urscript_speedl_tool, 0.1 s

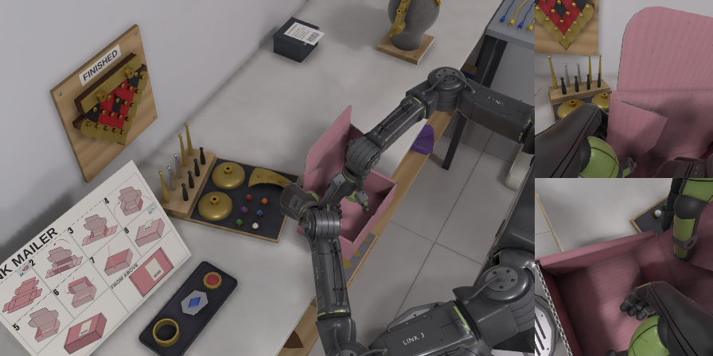R 219 1229 892, 46 89 2, -89 46 8, 57, tips 15 11 125, 21 82 125, 4 83 125, -13 84 121, -28 85 109. L 99 1142 882, 34 71 62, 85 5 -52, 7, tips 15 -31 124, 21 -53 125, 5 -53 126, -12 -55 121, -28 -49 110. Base. Camera 1262, 0 77 63, 100 0 0

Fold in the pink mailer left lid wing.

speedl(in_tool([0.000, 0.000, 0.000, 0.00, 0.00, 0.00]), a=5) # right
rq_move(67) # right
set_thumb([0.000, 0.000, 0.000]) # right
set_index([0.009, -0.010, 0.010]) # right
set_middle([0.000, 0.000, 0.000]) # right
set_ring([0.000, 0.000, 0.000]) # right
set_little([0.000, 0.000, 0.000]) # right
speedl(in_tool([0.000, 0.000, 0.000, 0.00, 0.00, 0.00]), a=5) # left
rq_move(197) # left
set_thumb([0.002, 0.074, 0.001]) # left
set_index([0.002, -0.108, 0.000]) # left
set_middle([0.005, -0.097, 0.001]) # left
set_ring([0.000, -0.052, -0.001]) # left
set_little([0.010, -0.092, 0.000]) # left
set_base([0.000, 0.000, 0.00])
